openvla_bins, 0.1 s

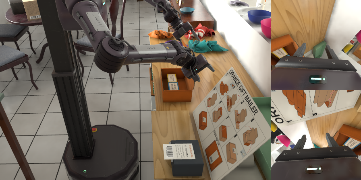R 327 -74 1160, 65 31 69, -71 57 42, 70. L 336 -273 1447, 62 78 2, 72 -56 -42, 70. Base. Camera 1560, -4 -82 -57

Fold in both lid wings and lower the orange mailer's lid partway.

123 127 130 128 128 128 162 123 130 127 128 128 128 162 128 128 128
